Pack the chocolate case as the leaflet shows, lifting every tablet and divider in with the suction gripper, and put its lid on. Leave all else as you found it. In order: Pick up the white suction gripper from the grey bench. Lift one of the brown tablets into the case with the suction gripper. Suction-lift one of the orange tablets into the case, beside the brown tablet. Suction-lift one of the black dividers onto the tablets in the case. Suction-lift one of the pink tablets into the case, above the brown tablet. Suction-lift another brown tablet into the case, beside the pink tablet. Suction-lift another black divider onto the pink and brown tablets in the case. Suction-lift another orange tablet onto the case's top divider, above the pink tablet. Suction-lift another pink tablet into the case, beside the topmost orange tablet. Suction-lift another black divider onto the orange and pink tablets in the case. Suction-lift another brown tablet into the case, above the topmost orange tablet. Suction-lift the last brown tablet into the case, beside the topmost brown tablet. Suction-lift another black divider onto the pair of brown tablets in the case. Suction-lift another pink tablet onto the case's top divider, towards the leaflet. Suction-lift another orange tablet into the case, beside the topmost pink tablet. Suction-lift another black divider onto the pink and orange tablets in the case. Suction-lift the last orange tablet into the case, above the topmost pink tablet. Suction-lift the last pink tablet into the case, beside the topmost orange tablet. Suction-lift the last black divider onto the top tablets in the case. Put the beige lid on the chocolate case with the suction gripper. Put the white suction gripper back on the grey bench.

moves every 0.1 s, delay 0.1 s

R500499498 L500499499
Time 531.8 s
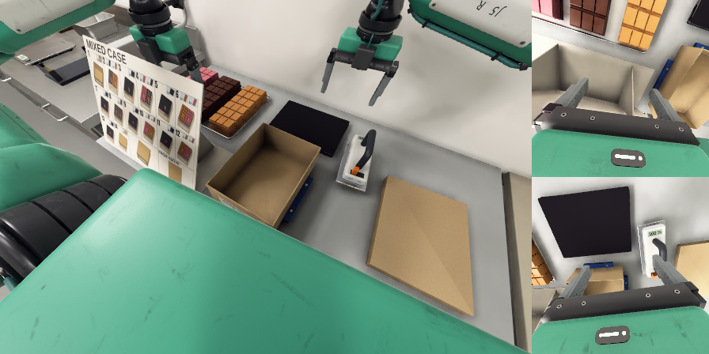C559 R550574352500600499590499457110e614531286 L444572356500600500590500457110e363538318

R500498499 L501498499
R500495499e499497501 L501494498e501494501
R501490498e499492501 L500490498e501490501
R501486498e500487501 L500486498e500486501
R500483498e499484501 L501482498e501482501
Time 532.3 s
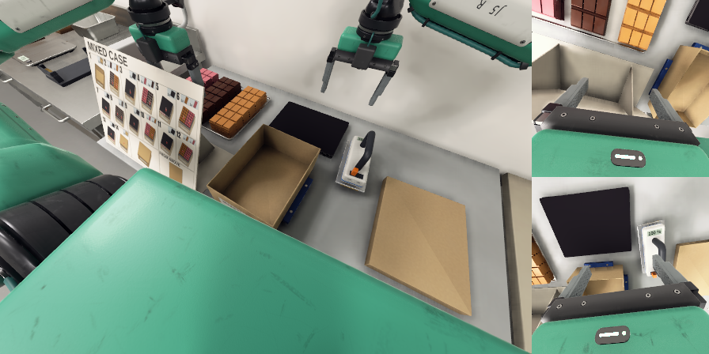C559 R550573352500600499590499457110e614530286 L444572356500600499590500457110e363537318

R500479499e498481501 L501478499e501479501
R501475499e498480501 L500475499e502478501
R501474498e498479501 L500475498e501477501
R500478498e499480501 L500478498e501478501
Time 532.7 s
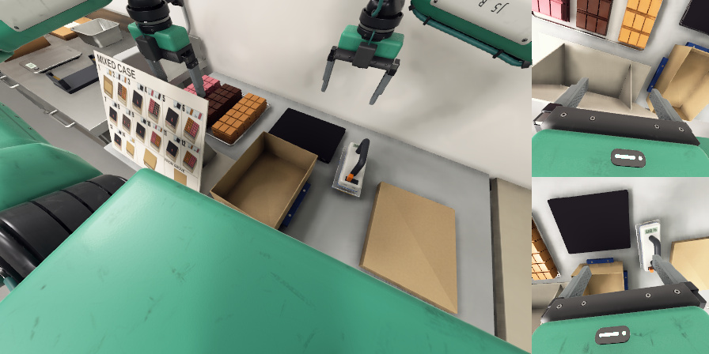C559 R550572352500600499590499457110e614529286 L444570356500600500590500457110e363536318

R500478498e499479501 L501478498e501478501
R500478499e499480501 L501478499e501478501
R501478499e499480501 L500478499e501478501
R501478498e499480501 L500478498e501478501
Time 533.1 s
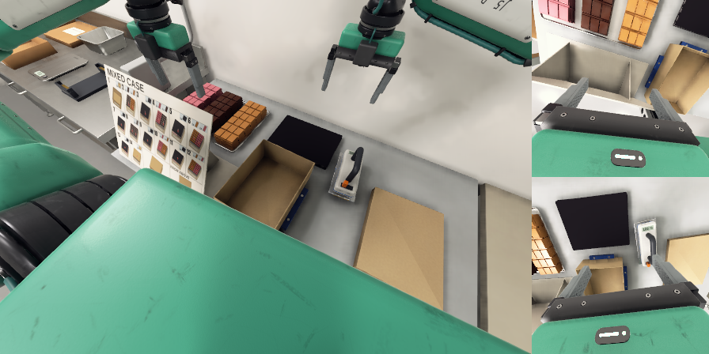C559 R550572352500600499590499457110e614529286 L444570356500600500590500457110e363536318

R500479498e499481501 L500479498e501479501
R500478498e499481501 L501478498e501478501
R501479499e499481501 L501479499e501478501
R501480499e499481501 L500480499e501479501
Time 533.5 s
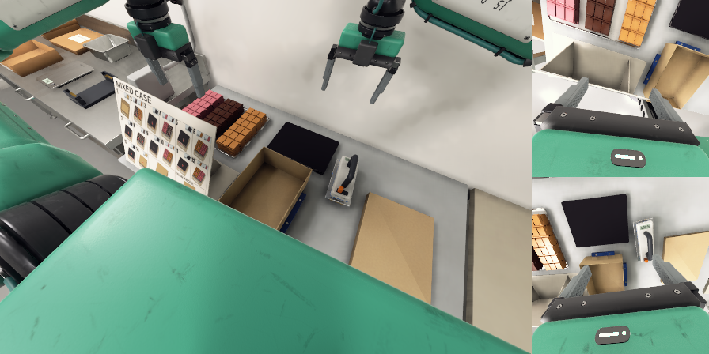C559 R550572352500600499590499457110e614529286 L444570356500600500590500457110e363536318

R500479498e499481501 L500478498e501479501
R500479498e499481501 L501478498e501478501
R501480498e499481501 L501479498e501479501
R501481498e499482501 L500481498e501480501
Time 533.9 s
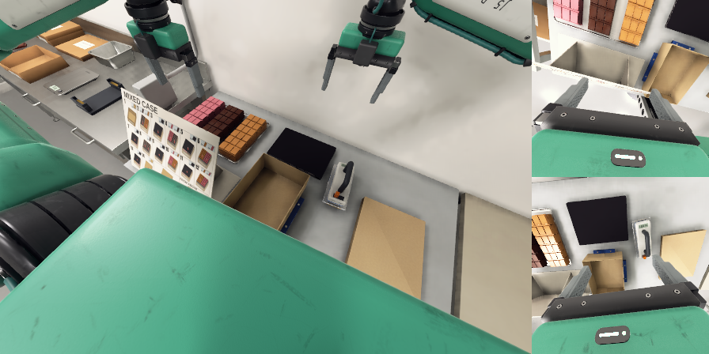C559 R550572352500600499590499457110e614529286 L444570356500600499590500457110e363536318

R500479498e499481501 L500479498e501479501
R500478499e499480501 L501478499e501478501
R500478499e499480501 L501478499e501478501
R501479498e499481501 L500479498e501479501
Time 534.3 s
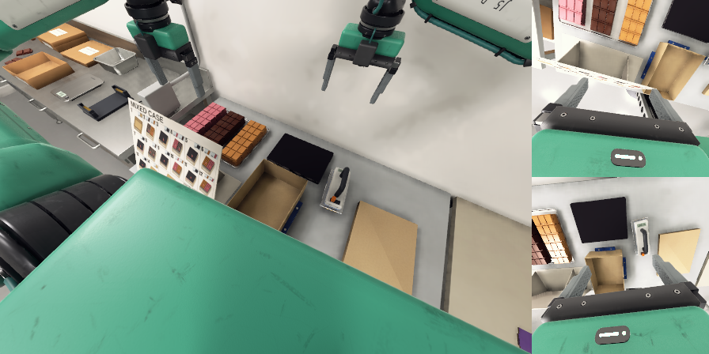C559 R550572352500600499590499457110e614529286 L444570356500600499590500457110e363536318

R501479498e499481501 L500479498e501479501
R501479498e499481501 L501479498e501478501
R500479498e499481501 L501478498e501478501
R500480498e499482501 L500480498e501479501
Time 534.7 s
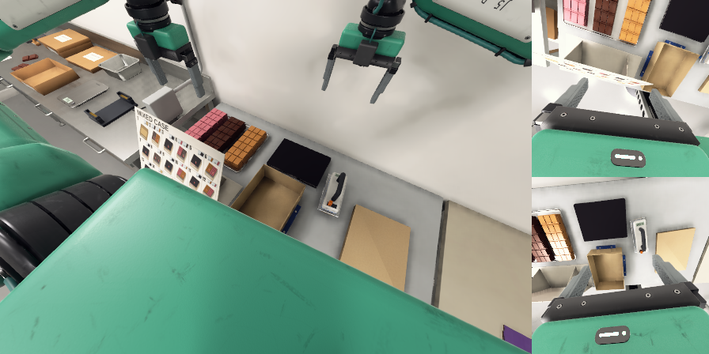C559 R550572352500600499590499457110e614529286 L444570356500600499590500457110e363536318

R500480498e499481501 L500480498e501479501
R501479498e499480501 L501479498e501478501
R501480498e499482501 L501480498e501479501
R501485498e499485502 L501484498e501482501
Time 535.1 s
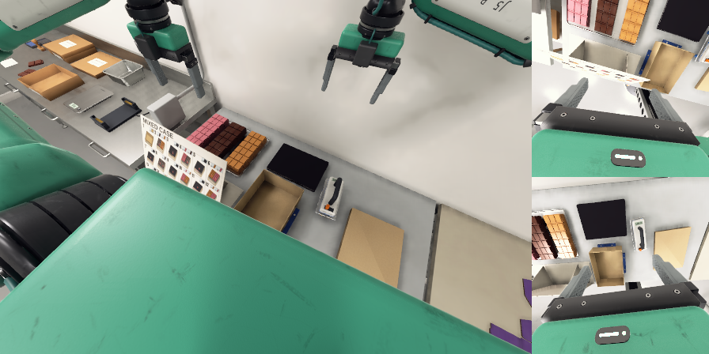C559 R550572352500600499590499457110e614529286 L444570356500600499590500457110e363536317

R500489499e499488502 L501488499e500486501
R500494499 L500493499e500490500
Le501496501
R501499498
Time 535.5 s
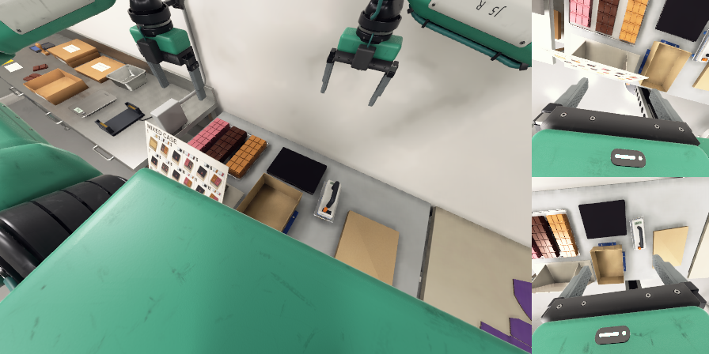C559 R549574352500600499590499457110e614531286 L444572356500600499590500457110e363538317

L501499498
hold
hold
B499501498
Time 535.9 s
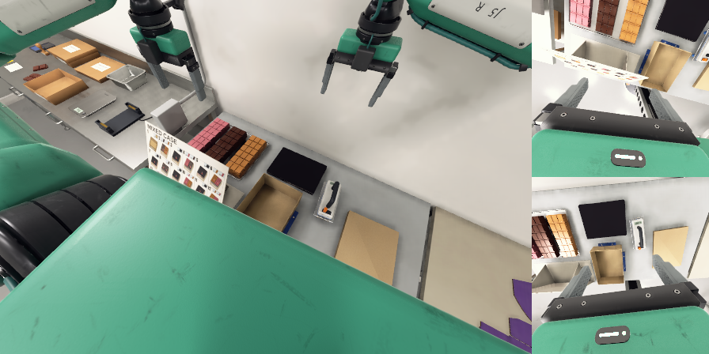C559 R550574352500600499590499457110e614531286 L444572356500600499590500457110e363538317

B496504492
B493509482
B489515472
B484520463
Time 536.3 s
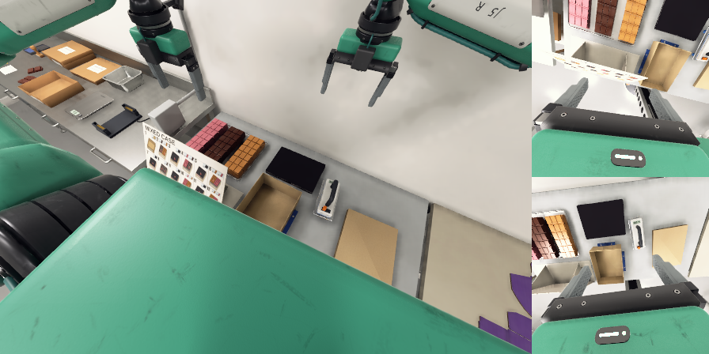C559 R549574352500600499590499457110e613531284 L444572356500600499590500457110e362538318

B480525454
B478530447
B476533440
B473537432
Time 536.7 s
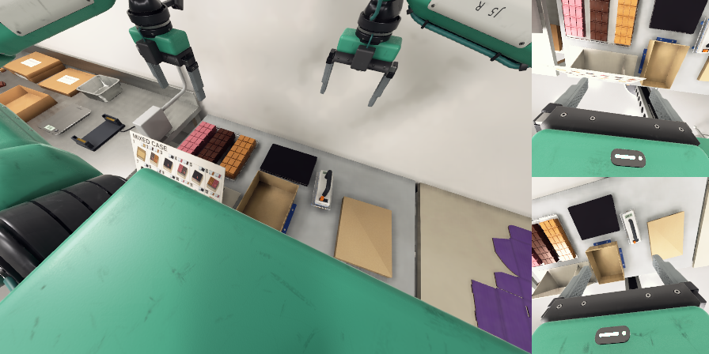C559 R549574352500600499590499457110e613531283 L444572356500600500590500457110e363538320

L501499499 B471540427
B470542424
B469543422
B468544420
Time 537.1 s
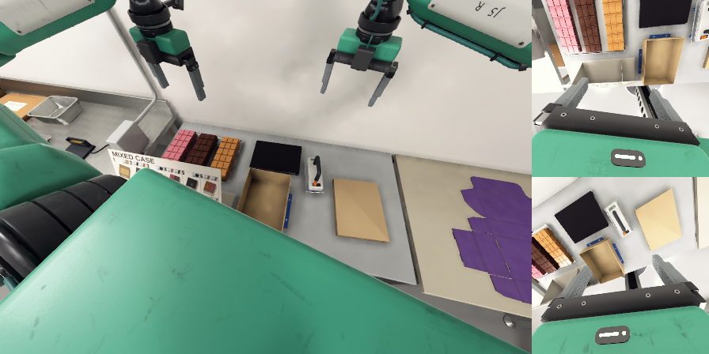C559 R549574352500600499590499457110e613531282 L444572356500600499590500457110e363538321

B469543421
B469543422
B470542425
B472539429
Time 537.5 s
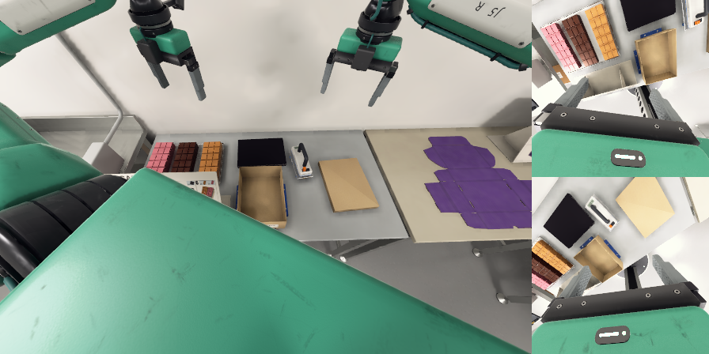C559 R550574352500600499590499457110e613531282 L444572357500600499590500457110e363538321

B474536433
B476532440
B478529447
B481524456
